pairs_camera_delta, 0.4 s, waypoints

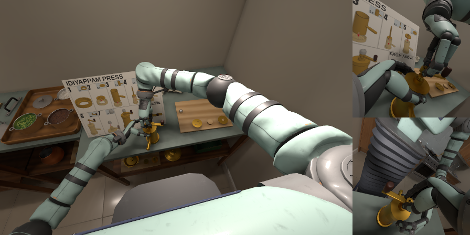R -117 24 590, 7 62 78, -28 76 -58, 11, tips 12 25 105, 20 46 106, 5 52 105. L -130 48 630, 93 12 34, 10 82 -56, 58, tips 13 -2 105, 20 -73 105, 5 -72 105. Base. Head -13 54. Camera 662, 1 -56 -83

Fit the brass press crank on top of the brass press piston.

R: position x=+0 y=+1 z=+1 rotation rx=+0.0 ry=+0.0 rz=-0.1 grip=+13 thumb thumb_x=+0 thumb_y=-7 thumb_z=+0 index index_x=+0 index_y=+11 index_z=-1 middle middle_x=+0 middle_y=+8 middle_z=+0 | L: position x=-1 y=+0 z=+1 rotation rx=+0.0 ry=+0.0 rz=+0.1 grip=-15 thumb thumb_x=-2 thumb_y=-19 thumb_z=-1 index index_x=-1 index_y=+8 index_z=+0 middle middle_x=+0 middle_y=+8 middle_z=-1 | base forward=+0 left=+0 turn_left=+0.0
